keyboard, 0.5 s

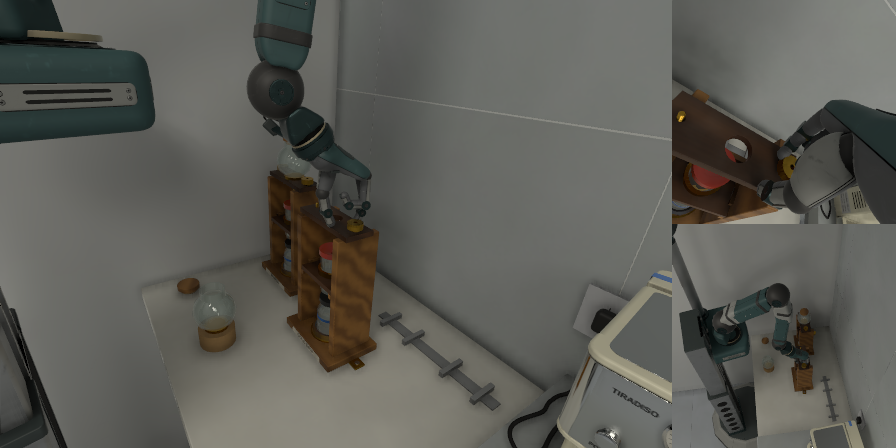R 23 248 573, 0 100 0, 94 0 35, 17, tips 17 25 124, 15 72 125, 7 43 74. Base. Camera 540, 2 41 91, 100 -4 0

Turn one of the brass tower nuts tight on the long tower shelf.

> d20 s29 e5 x1 index 0 -3 0
